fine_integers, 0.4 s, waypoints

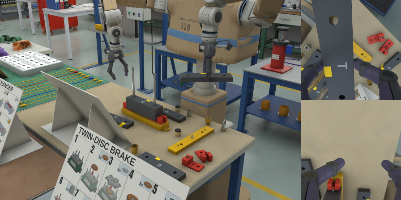R 303 -348 946, 0 0 -100, -100 0 0, 64, tips 0 -19 146, 0 62 147. L 314 223 1085, -1 0 -100, 73 68 0, 43, tips 0 10 145, 0 -50 147. Base. Camera 1301 902 1510, -64 -65 -40, -71 71 -1
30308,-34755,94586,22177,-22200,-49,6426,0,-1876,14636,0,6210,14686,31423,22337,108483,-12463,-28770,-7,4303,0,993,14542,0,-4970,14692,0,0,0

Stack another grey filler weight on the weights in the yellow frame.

30209,-34691,94571,22177,-22200,-42,6430,0,-1902,14559,0,6202,14692,31847,21913,110083,-11180,-29199,27,2809,0,-1757,12890,0,-171,13565,33,9,4
